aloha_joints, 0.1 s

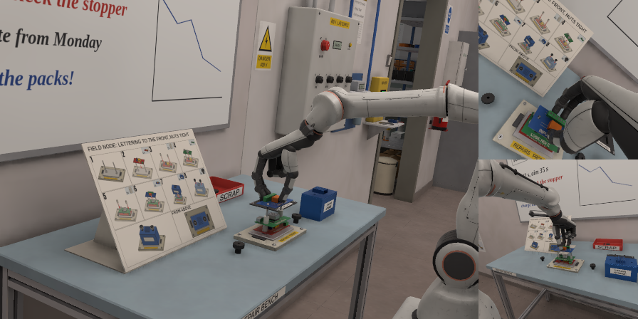R joints -6 -13 114 -19 53 -6, 549 56 122, -3 -1 -100, 100 0 -3, 34, tips 21 43 177, 32 97 177, 5 97 177, -14 57 94, -31 55 84. Torso joints 358. Base. Camera -67 1358 513, 48 -85 -21, -85 -51 10
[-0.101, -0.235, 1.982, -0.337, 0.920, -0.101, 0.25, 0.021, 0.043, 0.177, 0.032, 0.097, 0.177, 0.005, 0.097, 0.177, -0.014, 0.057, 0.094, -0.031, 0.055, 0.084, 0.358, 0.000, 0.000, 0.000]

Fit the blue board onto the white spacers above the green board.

[-0.108, -0.231, 1.988, -0.351, 0.910, -0.084, 0.14, 0.021, 0.056, 0.174, 0.032, 0.091, 0.176, 0.005, 0.091, 0.175, -0.014, 0.058, 0.093, -0.030, 0.055, 0.084, 0.358, 0.000, 0.000, 0.000]
